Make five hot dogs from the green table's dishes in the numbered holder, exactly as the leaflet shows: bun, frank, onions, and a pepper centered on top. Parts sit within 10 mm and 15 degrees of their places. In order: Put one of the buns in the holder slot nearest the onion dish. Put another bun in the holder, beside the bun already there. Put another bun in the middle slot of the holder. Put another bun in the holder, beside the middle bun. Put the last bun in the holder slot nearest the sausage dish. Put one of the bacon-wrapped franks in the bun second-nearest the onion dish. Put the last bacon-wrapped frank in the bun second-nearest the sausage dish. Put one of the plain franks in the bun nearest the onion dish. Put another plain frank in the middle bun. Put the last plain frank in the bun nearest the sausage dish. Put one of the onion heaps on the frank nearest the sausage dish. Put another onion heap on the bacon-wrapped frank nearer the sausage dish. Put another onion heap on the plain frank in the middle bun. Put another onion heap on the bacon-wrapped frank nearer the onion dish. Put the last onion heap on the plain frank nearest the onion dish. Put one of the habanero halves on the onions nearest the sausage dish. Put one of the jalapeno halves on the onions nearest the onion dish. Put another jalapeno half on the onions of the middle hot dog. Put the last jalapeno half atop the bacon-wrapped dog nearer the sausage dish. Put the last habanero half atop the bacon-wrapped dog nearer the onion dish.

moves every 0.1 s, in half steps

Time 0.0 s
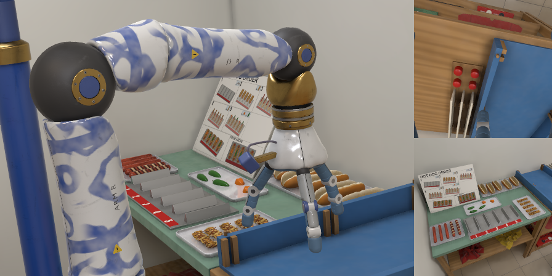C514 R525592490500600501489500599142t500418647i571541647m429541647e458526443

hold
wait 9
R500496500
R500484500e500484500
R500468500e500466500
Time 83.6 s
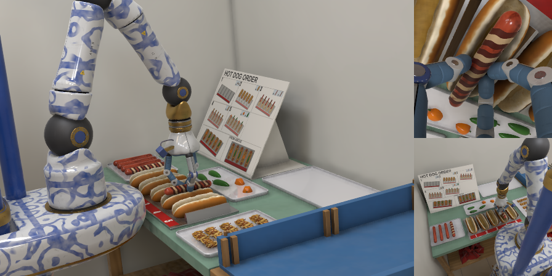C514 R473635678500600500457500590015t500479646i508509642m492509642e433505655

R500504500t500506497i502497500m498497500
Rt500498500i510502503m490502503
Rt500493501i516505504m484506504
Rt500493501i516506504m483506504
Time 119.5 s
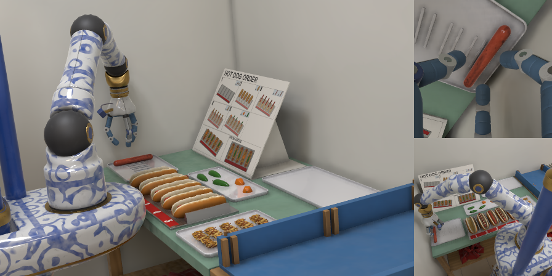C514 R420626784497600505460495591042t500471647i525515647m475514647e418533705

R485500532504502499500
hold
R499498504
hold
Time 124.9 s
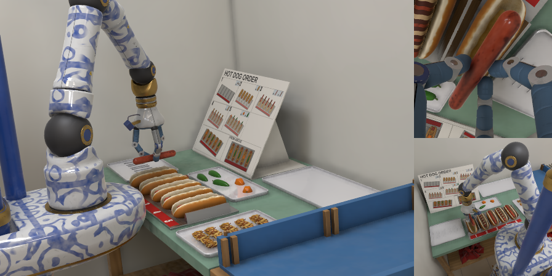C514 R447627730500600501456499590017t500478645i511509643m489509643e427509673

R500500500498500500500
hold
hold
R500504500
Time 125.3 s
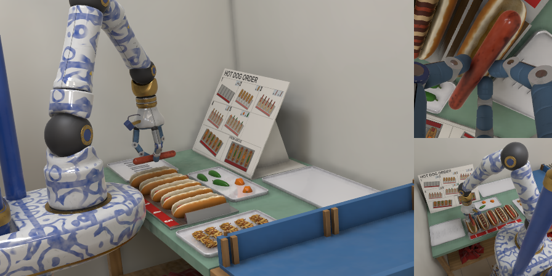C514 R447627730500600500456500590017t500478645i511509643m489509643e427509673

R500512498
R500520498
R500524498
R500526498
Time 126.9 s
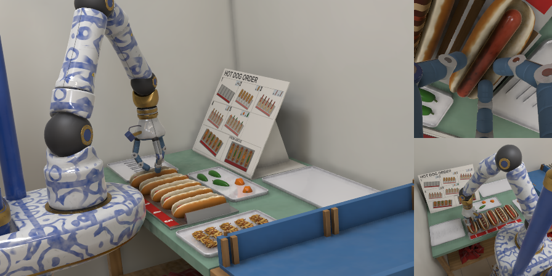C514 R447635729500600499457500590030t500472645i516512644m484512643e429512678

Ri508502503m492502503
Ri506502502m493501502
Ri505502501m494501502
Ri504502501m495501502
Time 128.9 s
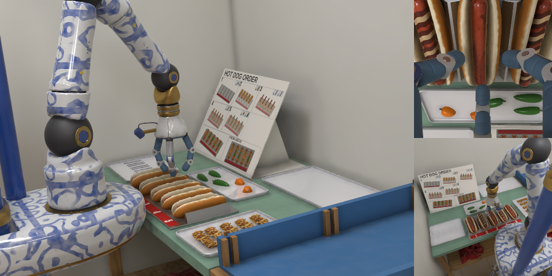C514 R465627694499600500509500600045t500470646i526516646m474515647e427504656

R546500405498540498500
R546500405498540500500
R549498407500540500500
R547498407498540498500
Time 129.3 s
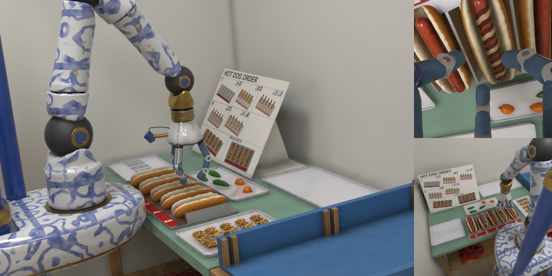C514 R477627671499600501541500591045t500470646i526516646m474515647e428503650

R546500405498542498500
R549500407498542498500
R549500407498540498500
R549498407498540498500e531506499
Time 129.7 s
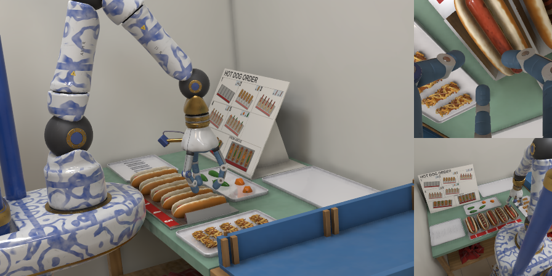C514 R487627651500600501567500574045t500470646i526516646m474515647e432503647

R546498405498540500500
R547500407498538498500
R543500416498536498500
R537498428498532498500
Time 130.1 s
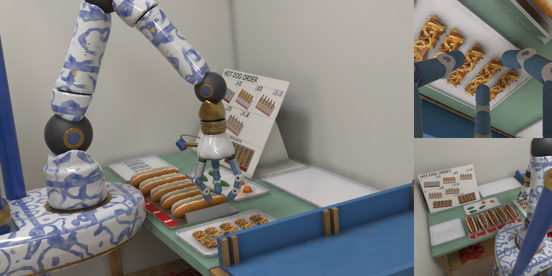C514 R496627632499600500585500552045t500470646i526516646m474515647e440506646

R527498449498522498500
R516500470498512500500
R507500486498506500500
hold
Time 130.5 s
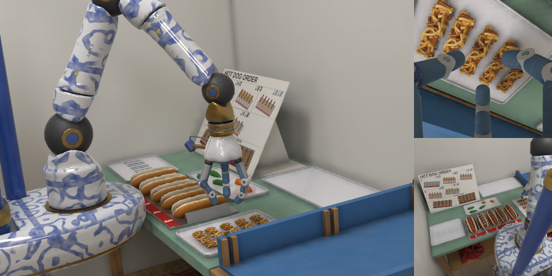C514 R500627626499600500589501545045t500470646i526516646m474515647e445507645

R500500500500500498500
hold
hold
R503508497
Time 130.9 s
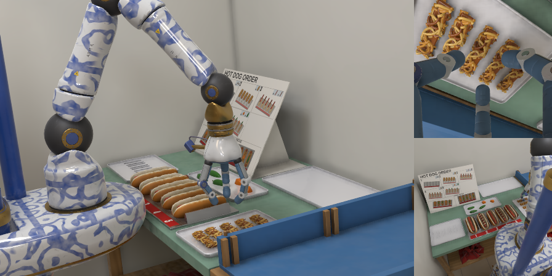C514 R500627626500600500589500545045t500470646i526516646m474515647e444507645

R507520494
R510534491
R512546489
R511552487
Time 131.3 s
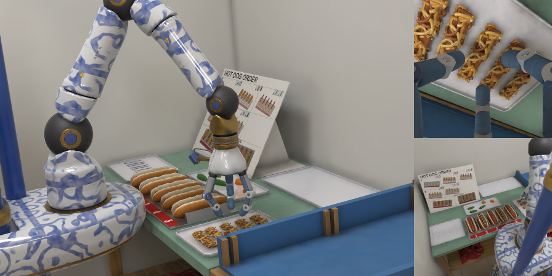C514 R502635624500600500589501545045t500470646i526516646m474515647e451511645

R511550487
R508538492
R503526497
R500514500
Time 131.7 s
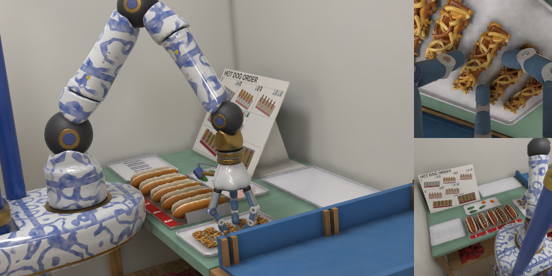C514 R503643623500600500589501545045t500470646i526516646m474515647e459515644

R500508500
hold
hold
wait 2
R500502500
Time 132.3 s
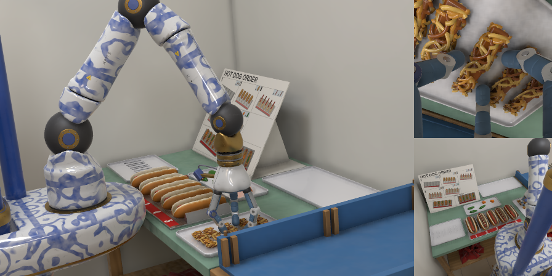C514 R503644623500600500589500545045t500470646i526516646m474515647e460516644

hold
R500504500
R500504500t500502501i499499501m503498500
Rt500507501i494496501m508496500
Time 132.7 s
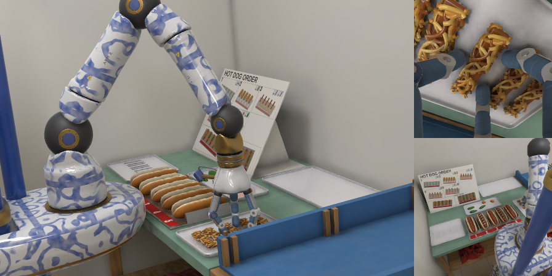C514 R503644623500600500589500545043t500471647i526515646m475514647e460516644

Rt500511500i490494500m509495500
Rt500502499i497498499m503498499
Rt500503497i496497497m504497497
Rm503496497
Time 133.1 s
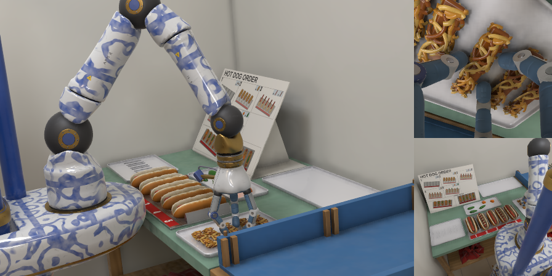C514 R503644623500600500589500545037t500473647i523514647m479513647e460516644

Rt500509498i494495498m506494498
Rt500508499i494496499m507495498
hold
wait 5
R500496500
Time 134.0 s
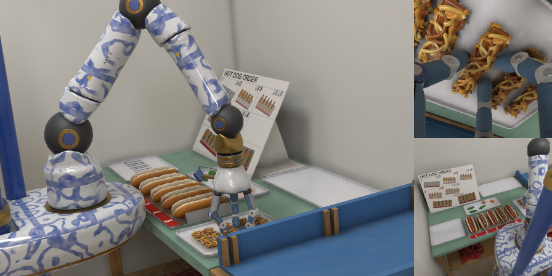C514 R503644623500600500589500545033t500474647i520513646m481513646e460516644

R500490500
R500478500
R498464502
R497452507502504500500
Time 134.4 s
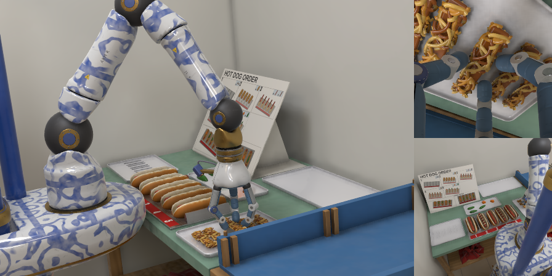C514 R503640623500600500589500545032t500474647i519513646m481513646e457514644

R492446512500508500500
R484454528500514500500
R476466547500522500500
R466480567500532502500
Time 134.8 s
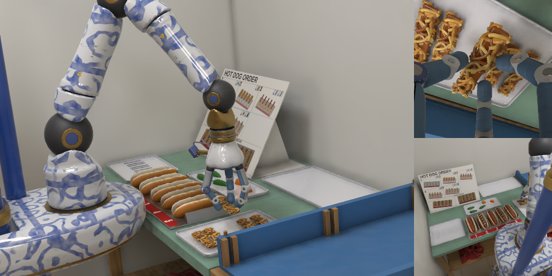C514 R501631627501600500593499537032t500474647i519513646m481513646e446508647

R457490584500538502500
R453496591500542500500
R453496591500544500500
R453496591502544500500e456490522
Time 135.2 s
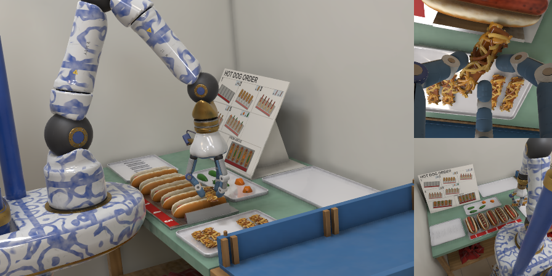C514 R490628647500600499600500505032t500474647i519513646m481513646e436505652

R453496591502542500500
R451496591502544502500
R453498591502544502500
R453496591500544500500
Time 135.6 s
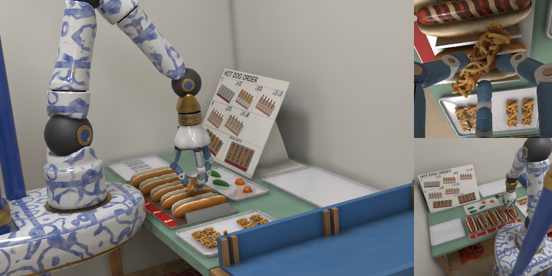C514 R481628665500600500597500477032t500474647i519513646m482513646e428503655

R451496591500544500500
R451496591502544500500
R453496591502544502500
R453496593502544502500
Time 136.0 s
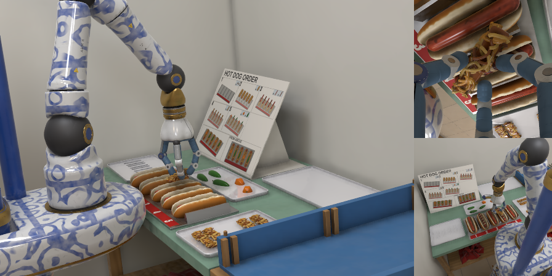C514 R469627687500600499583499444032t500474647i519513646m482513646e422503660

R453496593502544500500
R453496593502544500500
R455496590502542500500
R457496582502538500500
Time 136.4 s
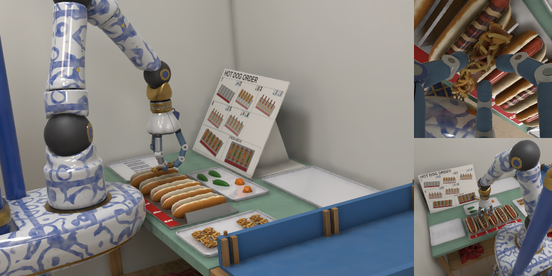C514 R459626706500600499560499420032t500474647i519513646m482513646e418505668

R463498570502532500500
R474498549502524502500
R484498530502516502500
R493498514
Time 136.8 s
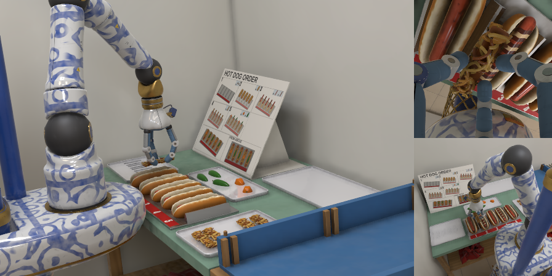C514 R453626717500600499545500411032t500474647i519513646m482513646e414507673

hold
hold
hold
hold
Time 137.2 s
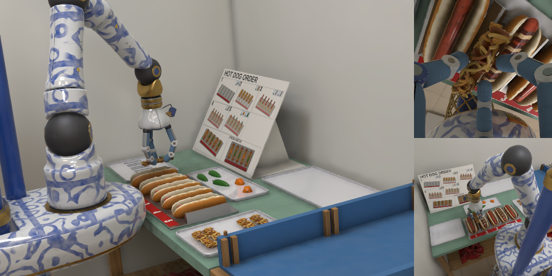C514 R452626718500600500544500410032t500474647i519513646m482513646e414507673

R497502507e492504508
R493506514
R487510525
R483512535
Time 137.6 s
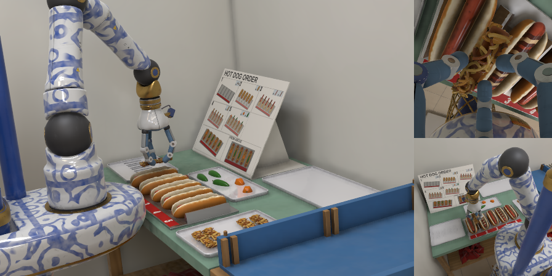C514 R451627721500600500544500410032t500474647i519513646m482513646e413509676

R483518535
R484524528
R492524518
R498522509
